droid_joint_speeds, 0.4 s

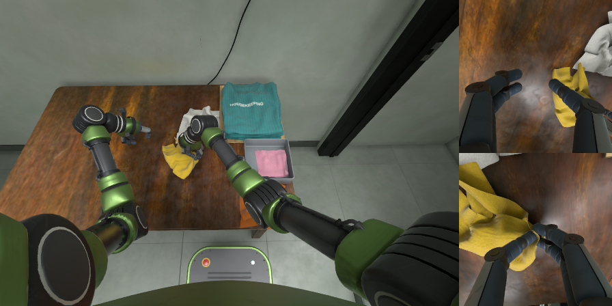R joints -34 29 62 33 -69 118, 553 155 45, 1 -2 -100, -2 -100 2, 0, tips 0 -7 145, 12 5 146, -12 4 147. L joints 27 17 92 46 -100 88, 589 374 129, 24 2 -97, 29 -95 5, 40, tips 0 29 145, 12 -28 147, -12 -28 146. Torso joints 621. Base. Head 0 60. Camera 101 2 859, 50 0 -87, 0 -100 0

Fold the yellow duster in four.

[0.09, -0.22, 0.35, -0.02, -0.11, -0.01, 1.00, 0.000, 0.000, 0.000, 0.000, 0.000, 0.000, 0.000, 0.000, 0.000, -0.07, -0.02, 0.02, -0.02, -0.05, -0.02, 0.68, 0.000, 0.000, 0.000, 0.000, 0.000, 0.000, 0.000, 0.000, 0.000, 0.000, 0.000, 0.000, 0.000, 0.00, 0.00]
